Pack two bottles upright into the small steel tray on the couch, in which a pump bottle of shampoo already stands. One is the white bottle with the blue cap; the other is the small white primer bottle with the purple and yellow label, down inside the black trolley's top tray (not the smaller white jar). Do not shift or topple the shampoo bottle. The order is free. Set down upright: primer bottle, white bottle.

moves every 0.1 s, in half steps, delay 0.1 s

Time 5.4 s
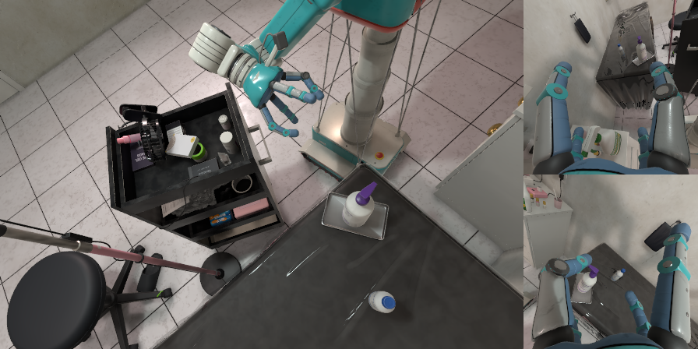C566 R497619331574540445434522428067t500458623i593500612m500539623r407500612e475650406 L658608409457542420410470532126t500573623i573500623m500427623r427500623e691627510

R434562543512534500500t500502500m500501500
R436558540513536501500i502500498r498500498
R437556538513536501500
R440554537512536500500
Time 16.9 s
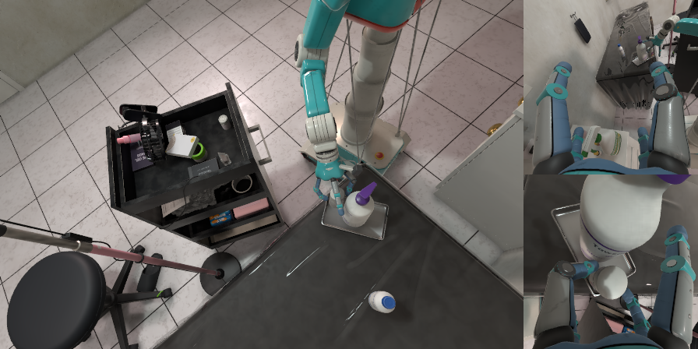C566 R520702317518580443402512486049t500469623i592500612m500531623r408500612e509665419 L658608409457542420410470532126t500573623i573500623m500427623r427500623e691627510

Rt500499500i504500497r496500497
hold
hold
R497488505
R494474510
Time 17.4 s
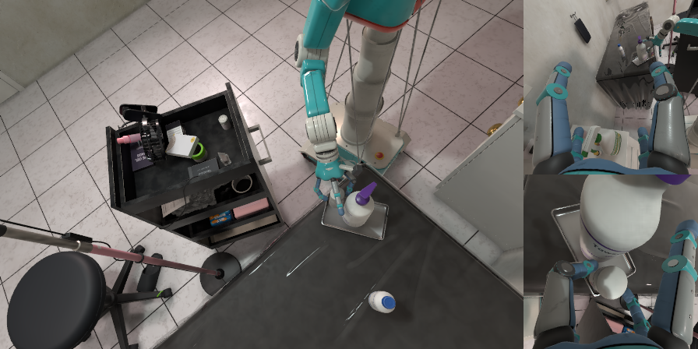C566 R520701317518580443402512486050t500468623i596500609m500532623r404500609e508665419 L658608409457542420410470532126t500573623i573500623m500427623r427500623e691627510

R491458516e495496509
R486444513e489496503
R479432497500496500500e469496482
R472426477501492503500e450494455
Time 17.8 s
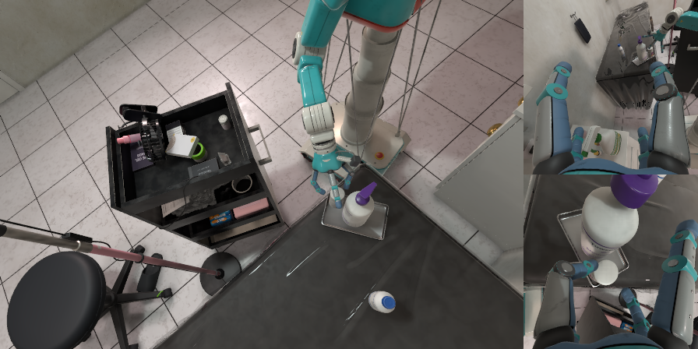C566 R517690319518580443402512485050t500468623i596500609m500532623r404500609e505664418 L658608409457542420410470532126t500573623i573500623m500427623r427500623e691627510

R468422459501488503500e439492433
R466418446500486504500e436486415
R477426432499482506500e441482402
R491440419499480506500e454478391
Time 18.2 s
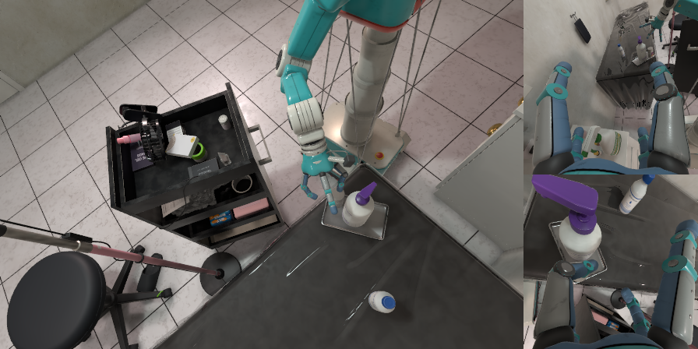C566 R511674307521581445404508475050t500468623i596500609m500532623r404500609e492662401 L658608409457542420410470532126t500573623i573500623m500427623r427500623e691627510

R510462409499480506500e477478390
R528480403499482506500e499480393
R539494403499482506500e513482400
R545504404500486504500e525482408
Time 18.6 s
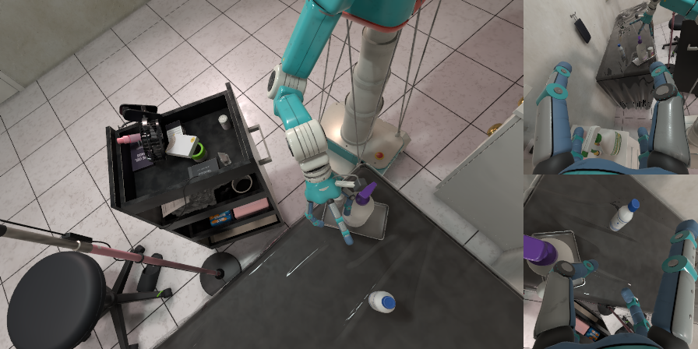C566 R516670287526582448408504461050t500468623i596500609m500532623r404500609e490657378 L658608409457542420410470532126t500573623i573500623m500427623r427500623e691627510

R548510408500488504500e532482415
R550514411498488503500e538480421
R552518412498490503500e543480425
R551520419498492503500e545478429
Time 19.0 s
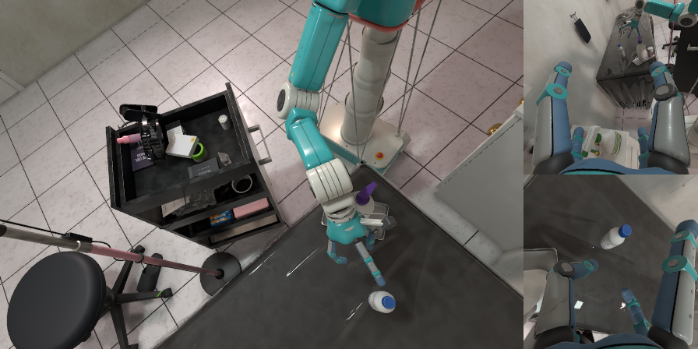C566 R527674267528582450412502453050t500468623i596500609m500532623r404500609e498653360 L658608409457542420410470532126t500573623i573500623m500427623r427500623e691627510

R544518431501492503500e543478441
R536514445499494502500e536480454
R524510461499496502500e528484467
R516506477
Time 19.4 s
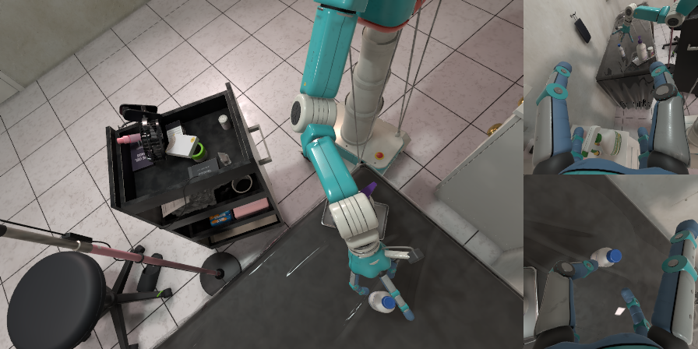C566 R536678255529583452414500449050t500468623i596500609m500532623r404500609e506648350 L658608409457542420410470532126t500573623i573500623m500427623r427500623e691627510

R506500490500498500500
R501498498
hold
hold
hold
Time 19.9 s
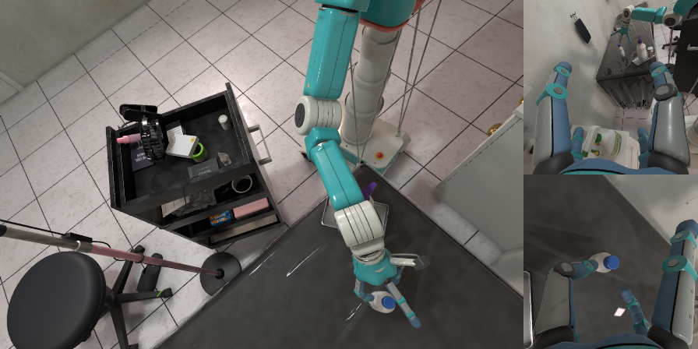C566 R537678254529583452415500448050t500468623i596500609m500532623r404500609e507647348 L658608409457542420410470532126t500573623i573500623m500427623r427500623e691627510

R502506497t500503501m500496500
R505514491t500502500m500494499
R508522486498500499500t500509497i498500502m500486495r502500502
R511528481t500503499i500500499m500496499r500500499
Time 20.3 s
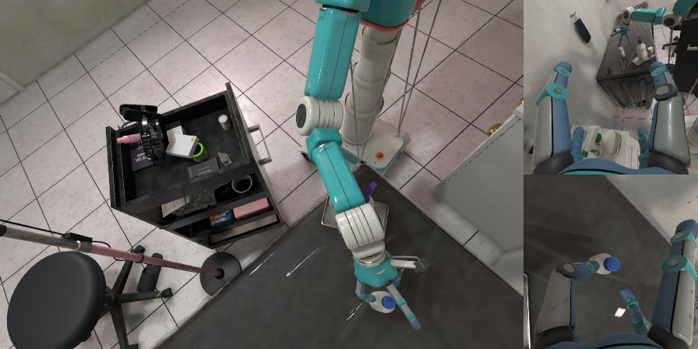C566 R538681252529582451414500448040t500472622i596500609m500525622r404500609e509647347 L658608409457542420410470532126t500573623i573500623m500427623r427500623e691627510

R511528481t500500501m500503501
R510526483i502500498r498500498
R507520488i502500498r498500498
R505514491i502500498r498500498
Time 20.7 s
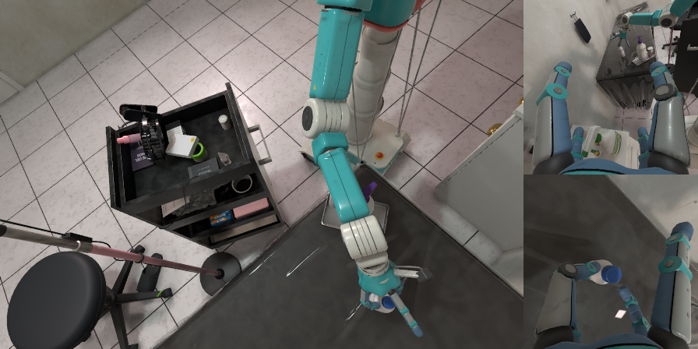C566 R540688248530582451415500448042t500472623i594500611m500527623r406500611e512646345 L658608409457542420410470532126t500573623i573500623m500427623r427500623e691627510

Ri502500498r498500498
hold
R499498502i502500498r498500498
hold
Rt500505500i504500497m500496500r496500497
Rt500512500m500488500
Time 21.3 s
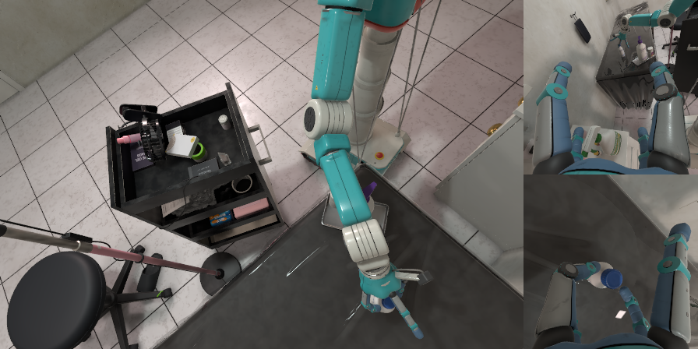C566 R541688248530582451415500448041t500473623i593500612m500527623r407500612e513646344 L658608409457542420410470532126t500573623i573500623m500427623r427500623e691627510

Rt500512500
Rt500505499m500495499
Rt500506497i499500500m500491496r501500500
Rt500512494i496500503m500482491r504500503
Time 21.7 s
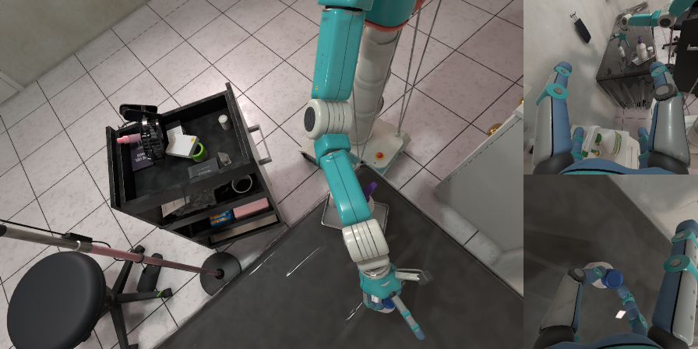C566 R541688248530582451415500448024t500482623i595500609m500519623r405500609e513646344 L658608409457542420410470532126t500573623i573500623m500427623r427500623e691627510

Rt500518490i495500504m500475485r505500504
Ri495500504m500476486r505500504
Ri495500504r505500504
R498492499i495500504r505500504
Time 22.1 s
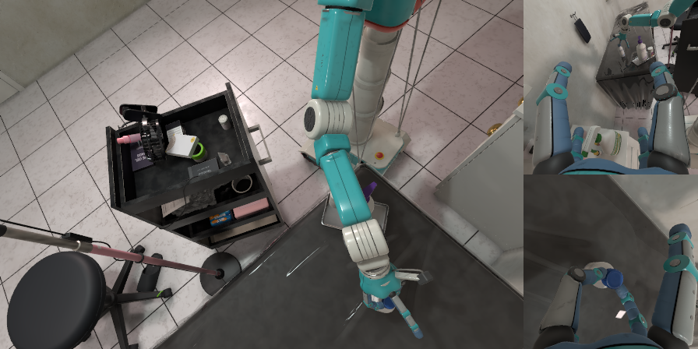C566 R541689248530582451415500448020t500484622i590500613m500518622r410500613e513646344 L658608409457542420410470532126t500573623i573500623m500427623r427500623e691627510

R497488501i494500504r506500504
R497482505499498502500e484496500
R494476510i494500503r506500503e475496504
R487468518500496500500i494500503r506500503
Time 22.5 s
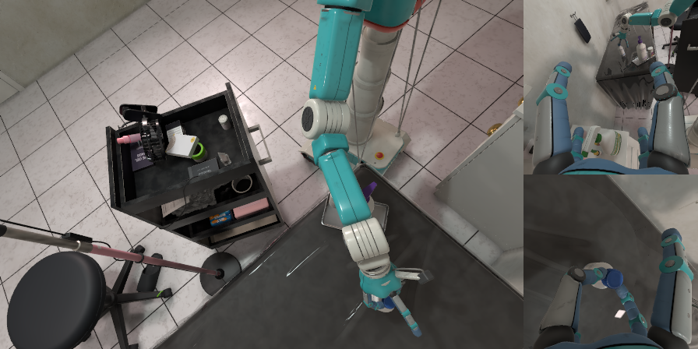C566 R540686248529582451415499447020t500484622i584500618m500518622r416500618e510645345 L658608409457542420410470532126t500573623i573500623m500427623r427500623e691627510

R480464528498494499500i494500503r506500503
R470466540498490499500
R459470555500488500500i496500502r504500502
R452478569500486500500e443514552
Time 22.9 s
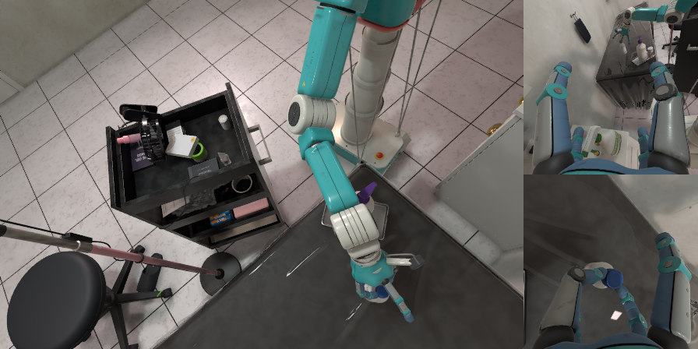C566 R534679256533582453418499442020t500484622i578500620m500518622r422500620e500646351 L658608409457542420410470532126t500573623i573500623m500427623r427500623e691627510

R447484580500484500500e442516561
R445490588503482499500e440514569
R448490592502480501500e440508574
R453492595500480500500e444506578
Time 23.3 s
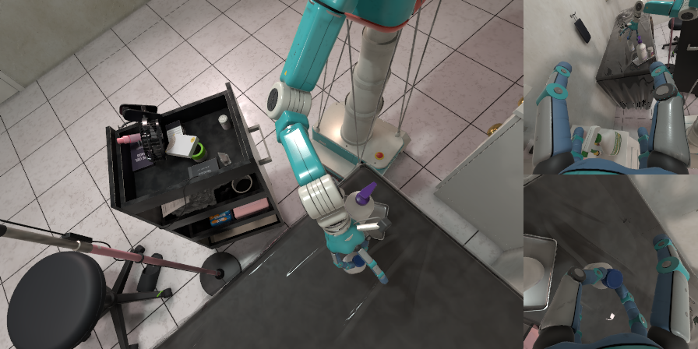C566 R522677275538582458427499432020t500484622i576500621m500518622r424500621e487649365 L658608409457542420410470532126t500573623i573500623m500427623r427500623e691627510

R457490595500482500500e448502579
R464492592501482498500e456500576
R472496585500482500500e467498571
R480502571502484501500
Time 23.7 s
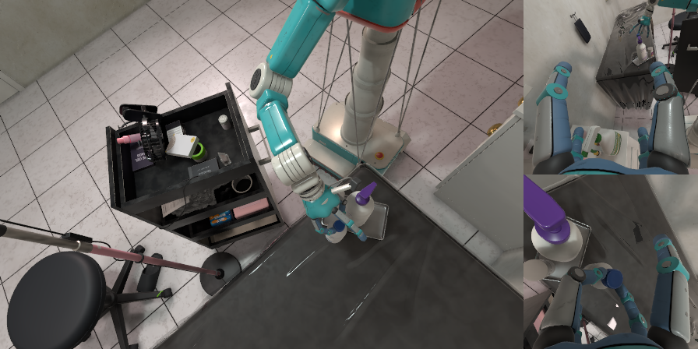C566 R514676294544582463436499423020t500484622i576500621m500518622r424500621e478650382 L658608409457542420410470532126t500573623i573500623m500427623r427500623e691627510

R488506558502486501500
R495508541500488500500
R500508525500492500500
R502506513501496498500
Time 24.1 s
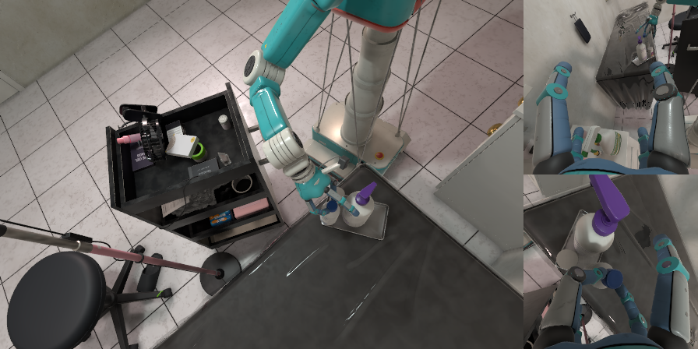C566 R513677304546582467443499418020t500484622i576500621m500518622r424500621e475649390 L658608409457542420410470532126t500573623i573500623m500427623r427500623e691627510

R503504506501498498500
R501502503500498500500
hold
hold
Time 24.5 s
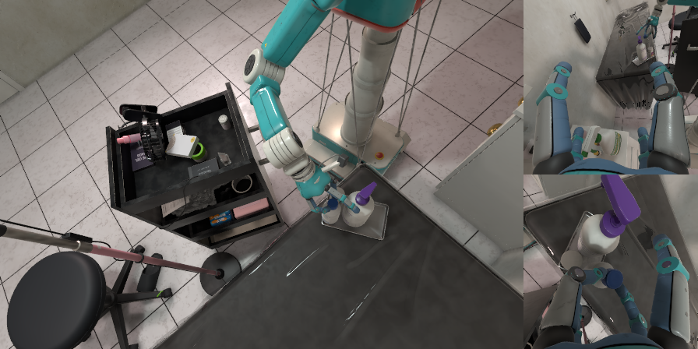C566 R513679304547582468444500417020t500484622i576500621m500518622r424500621e475649390 L658608409457542420410470532126t500573623i573500623m500427623r427500623e691627510

hold
R502498501
R504502500
R509508500500502500500
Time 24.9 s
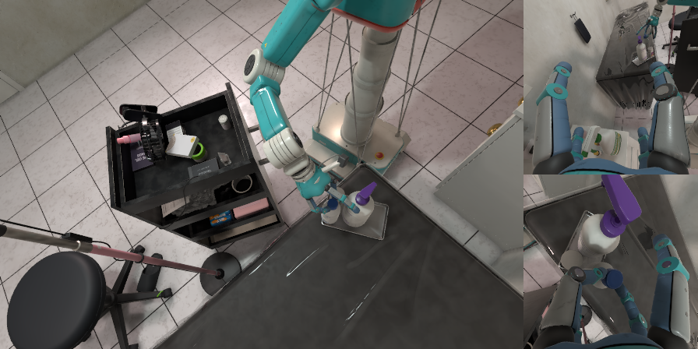C566 R513679304547582468444500417020t500484622i576500621m500518622r424500621e475649390 L658608409457542420410470532126t500573623i573500623m500427623r427500623e691627510

R511512501
R508518502
R506522501
R504522500
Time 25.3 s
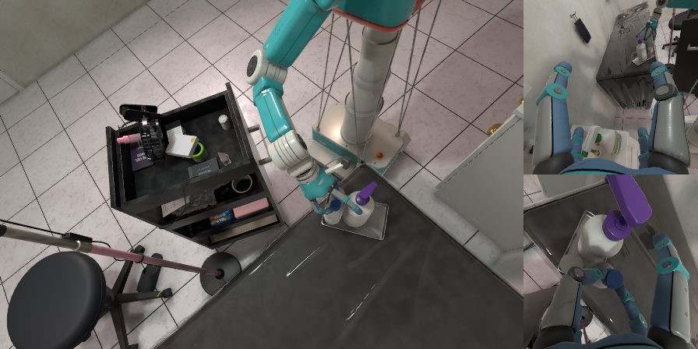C566 R515683305547582467443500418020t500484622i576500621m500518622r424500621e477651391 L658608409457542420410470532126t500573623i573500623m500427623r427500623e691627510

R502518501e513510505
R500512500
R498506499
hold
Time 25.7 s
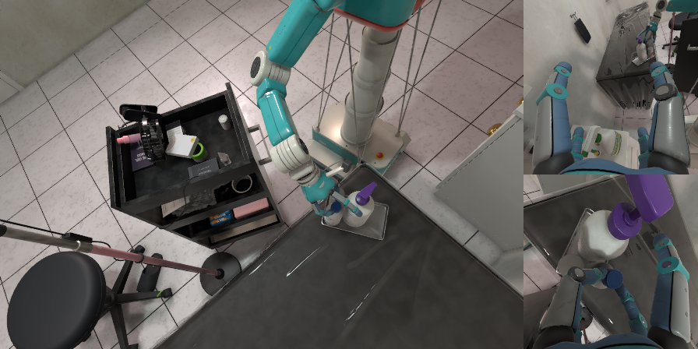C566 R516686304547582467443499417020t500484622i576500621m500518622r424500621e478652391 L658608409457542420410470532126t500573623i573500623m500427623r427500623e691627510

hold
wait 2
R499502502t500508496m500487494
Rt500499500m500499500
Rt500499500m500501500
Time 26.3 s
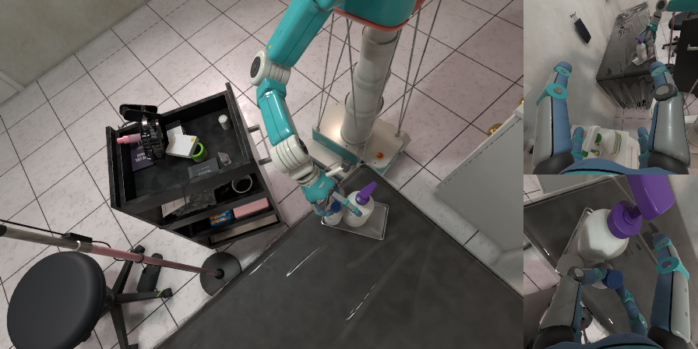C566 R516687305547582467443500418022t500483622i576500621m500518623r424500621e478652392 L658608409457542420410470532126t500573623i573500623m500427623r427500623e691627510

R500500500t500498500m500503500
Rt500497500m500503500
Rt500492500i506500497m500507500r494500497
Rt500492500i513500493m500507500r487500493
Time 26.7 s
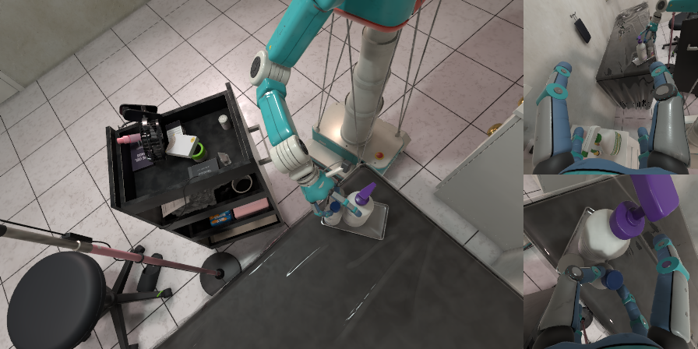C566 R516687305547582467443500418030t500478623i577500621m500522623r423500621e478652392 L658608409457542420410470532126t500573623i573500623m500427623r427500623e691627510

Ri514500492r486500492
Ri512500492r488500492
Rt500499501i508500494r492500494
R497492501i505500495r495500495
